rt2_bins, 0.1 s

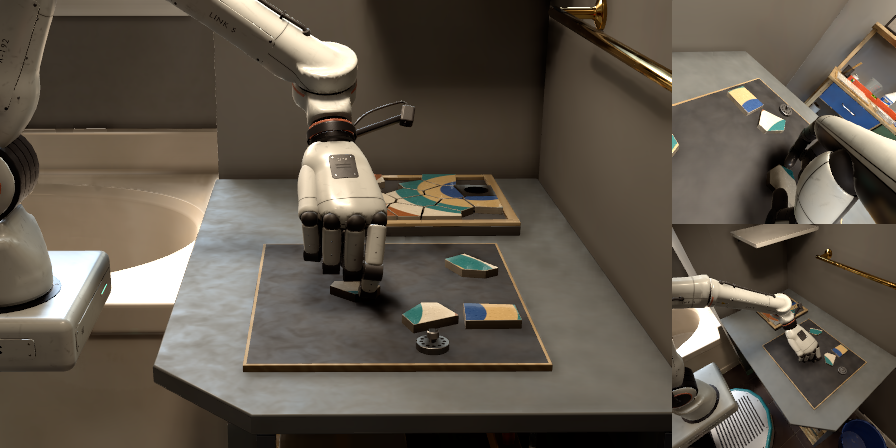R 574 -141 16, 0 0 -100, 16 -99 0, 20, tips 24 38 155, 24 96 157, 9 61 94, -14 58 84, -30 58 76. Base. Camera 520 -1418 535, 2 95 -32, 100 -2 0

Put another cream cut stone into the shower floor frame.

0 128 130 134 128 128 128 246 128 128 128 128 128 128 128 129 126 128 129 126 128 129 127 128 128 128
